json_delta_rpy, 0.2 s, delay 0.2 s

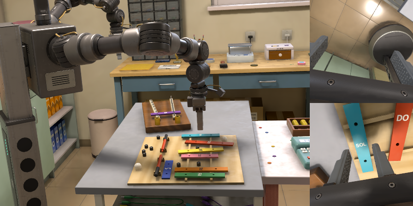R 479 -504 863, 0 0 -100, -56 -83 0, 37. L 498 308 1035, 0 0 -100, -34 -94 0, 110. Base. Camera -385 -1871 1413, 43 86 -27, 89 -46 -7

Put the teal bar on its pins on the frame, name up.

{"right": {"position": {"x": 0.3, "y": 0.3, "z": -13.4}}}
